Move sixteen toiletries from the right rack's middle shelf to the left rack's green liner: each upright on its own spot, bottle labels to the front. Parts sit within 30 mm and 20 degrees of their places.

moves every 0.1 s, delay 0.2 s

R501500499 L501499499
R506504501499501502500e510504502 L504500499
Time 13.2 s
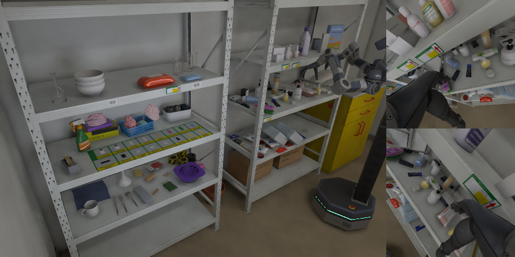C527 R815654826500600500420500559096t515488623i521606624m504606625r487607622l472604602e880640864 L736652761500600500581500441096t515512623i521394624m504394625r487393622l472396602e757644680

R513511504497503504500e527508504 L508502499501500500500
R520516507494504507500e543516504 L513503500
R523519509492503510500e557523500 L516503500502499499500
R522518509490502512500e561532495 L518504500503499498500
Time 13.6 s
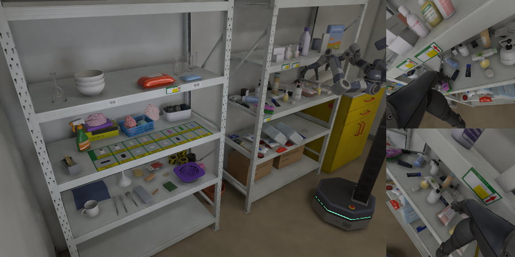C527 R818658827496600496421499562096t515488623i521606624m504606625r487607622l472604602e885642865 L738653761500600501581500441096t515512623i521394624m504394625r487393622l472396602e757644679

R519516507488502512500e553544490 L520506499503499498500e502505495
R516514507488502512500e541554485 L521507499504499498500e506499488
R514514506488502512500e534559479 L522508498505499498500e507500487
R514514507488503511500 L523509498505499498500e504504491
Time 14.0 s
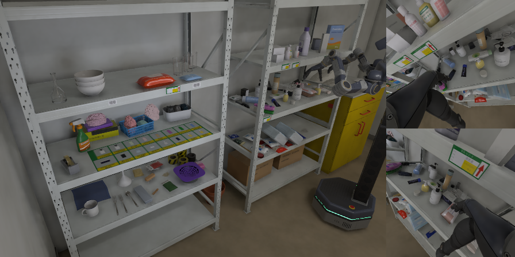C527 R827665830477596481424495565096t515488623i521606624m504606625r487607622l472604602e910656863 L746655761502600505582501442096t515512623i521394624m504394625r487393622l472396602e758646678

R516513509489505510500 L524509498504499497500
R516511515490508509500 L524509498504499497500
R516509521491512507500e510542469 L525509499504499498500
R515506527493514505500e506530475 L524509499504498498500
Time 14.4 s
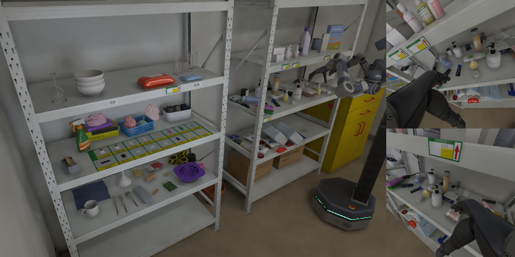C527 R832671834460585467430494571096t515488623i521606624m504606625r487607622l472604602e924682851 L756659761506599512583502444096t515512623i521394624m504394625r487393622l472396602e760647673

R513503534495515504500e506516482 L523509498504498497500
R512501537496516503500e507509488 L522508498504499497500
R513501535496516503500 L520506499503499498500
R515505529496514504500 L518505499503499498500
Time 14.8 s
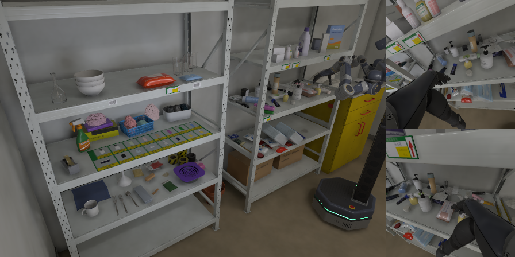C527 R838673847446578469447497585096t515488623i521606624m504606625r487607622l472604602e928695839 L767663761509598519584503446096t515512623i521394624m504394625r487393622l472396602e760651672

R516510522496512506500e491528477 L516505499
R516513515497508505500e483533476 L513505498501500499500
R516513512499504502500e483526480 L511504498501500499500
R511509508500502501500e488516487 L508502499
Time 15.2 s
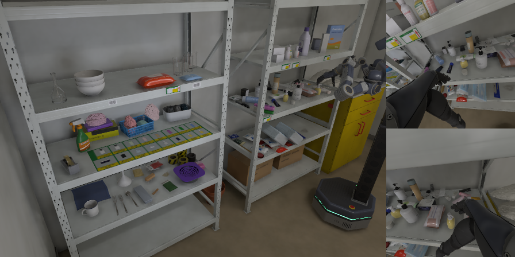C527 R844676860435572476465500594096t515488623i521606624m504606625r487607622l472604602e928703831 L774666761511597522585503447096t515512623i521394624m504394625r487393622l472396602e760653672

R505504503
hold
hold
hold
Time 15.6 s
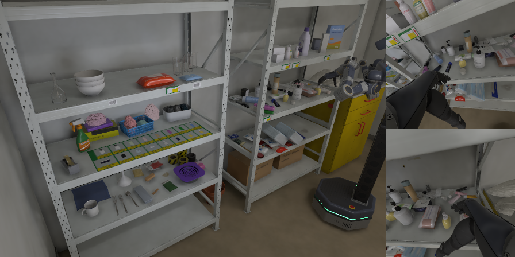C527 R847679863433570477468500595096t515488623i521606624m504606625r487607622l472604602e922711825 L777667761512597523585502447096t515512623i521394624m504394625r487393622l472396602e760653672

hold
hold
R501499498 L501499498
hold
R501499498
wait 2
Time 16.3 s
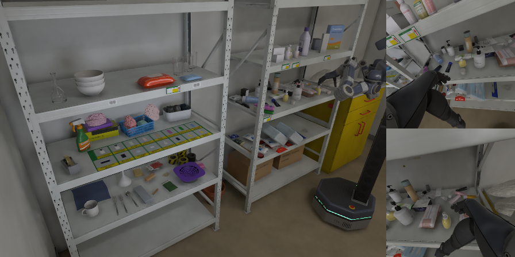C527 R848679863433571477468500595096t515488623i521606624m504606625r487607622l472604602e922711825 L777666761512597523585502447096t515512623i521394624m504394625r487393622l472396602e760653672

hold
Lr500503501
Li501500500m501500500r500525500l501510505
Li502500500m502500500r501555484l504540505
Li502500500r502559458l507562483
Lr502538446l506552457
Lr501512463l503524456
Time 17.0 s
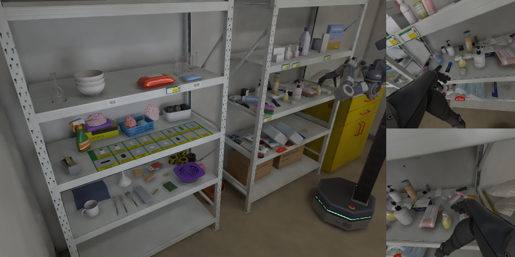C527 R848679863433571477468500595096t515488623i521606624m504606625r487607622l472604602e922711825 L777667761512597523585502447096t515512623i522395624m505394625r488422620l473411609e760653672

Lr501501485l500502475
Lr500499497l500499491
L500500501t500496501i501504501m500505500r500500498l500499496
L497504508501500499500t500493502i500506502m500504501r500500498
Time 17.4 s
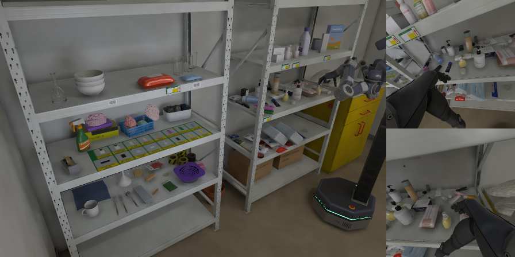C527 R848679863433571477468500595096t515488623i521606624m504606625r487607622l472604602e922711825 L777667761512597523585502447096t515512623i523394624m506394625r490460568l478462564e760652672

L493508517502500498500t500477504i500514503m500511501r500500497l501500497
L489511526504501497500t500499500i500501500m500501500r500500499l501500500
L486514533506502497500r500500501e494519514
L483516537508503495500r500500501l500500501e496525513
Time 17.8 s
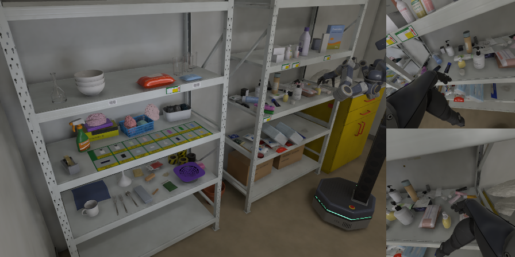C527 R848679863433571477468500595096t515488623i521606624m504606625r487607622l472604602e922711825 L775668765513596524585502447088t515503625i523402626m506399626r490460566l478461559e759654675

L482517538510504494500e499531512
L481519537511504493500i500499500e502534512
L480521537511503493500e503533513
L479521537510503494500e503530515
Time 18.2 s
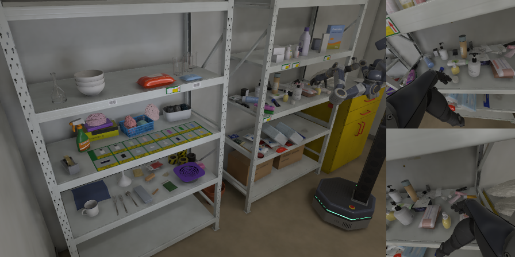C527 R847679863433571477468500595096t515488623i521606624m504606625r487607622l472604602e922711825 L769674779521592532583501444093t515507624i524399625m506399626r490460566l479461560e757664681

L479521537509503495500e503526518
L480521538508503494500e502522521
L481520539508502494500e501517524
L483517540507502495500
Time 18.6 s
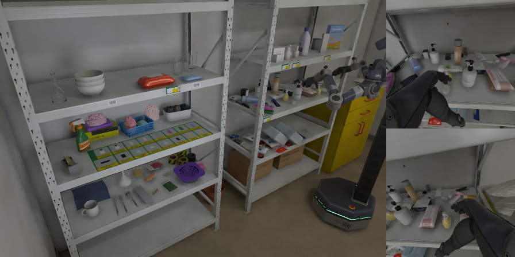C527 R848679863433571477468500595096t515488623i521606624m504606625r487607622l472604602e922711825 L760683797532584544580501440094t515508624i524398625m506399626r490460566l479461560e758677688

L485513542507503495500
L488509545507503494500
L491506544507502494500
L494504540508502495500
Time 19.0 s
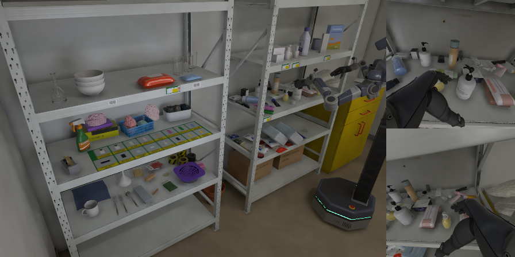C527 R848679863433571477468500595096t515488623i521606624m504606625r487607622l472604602e923711825 L752692818543575551576500435094t515508624i524398625m506399626r490460566l479461560e758683701

L496505534507502495500e504502528
L498508525
L499508516
L500505508
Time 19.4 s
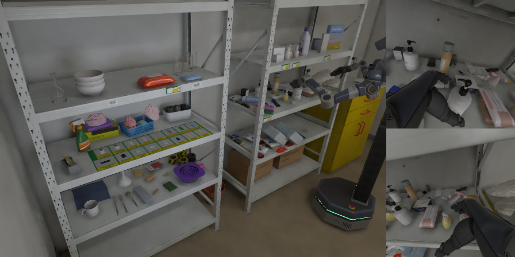C527 R848679863433571477468500595096t515488623i521606624m504606625r487607622l472604602e923711825 L749695836552566555573499432094t515508624i524398626m506399626r490460566l479461560e760684716

L500501501501499500500
hold
hold
hold
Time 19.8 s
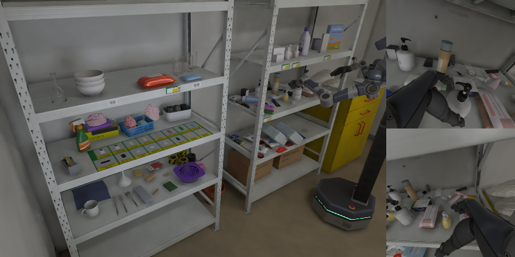C527 R848679863433571477468500595096t515488623i521606624m504606625r487607622l472604602e922711825 L749698841552565556574500432094t515508624i524398626m506399626r490460566l479461560e761685720

L502500499
L505508502
L508516506501501500500
L509521508
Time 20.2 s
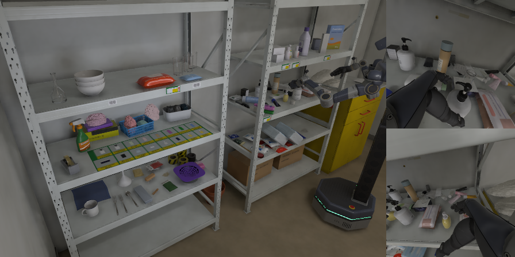C527 R848679863433571477468500595096t515488623i521606624m504606625r487607622l472604602e922711825 L749699841552564557574500433094t515508624i524398626m506399626r490460566l479461560e761685720

L509522507500500500500
L508519506
L506515505
L505511503
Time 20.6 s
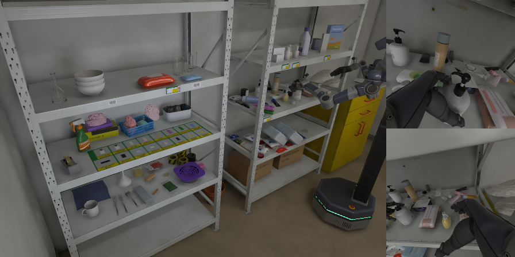C527 R848679863433571477468500595096t515488623i521606624m504606625r487607622l472604602e922711825 L753708845552564556573500432094t515508624i524398626m506399626r490460566l479461560e764689722

L504508501e501500502
L502504500
hold
hold
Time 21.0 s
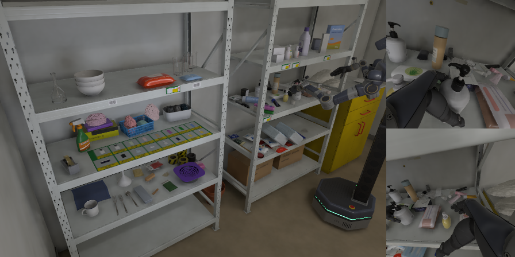C527 R848679863433571477468500595096t515488623i521606624m504606625r487607622l472604602e922711825 L755713847552564556573500432094t515508624i524398625m506399626r490460566l479461560e765691724

Lt500494500i500504500m500504500
Li500505500
Lt500494500m500504500
Lt500494500i500504500m500505500
Lt500494500i500504500
Lt500494500i500504500m500505500
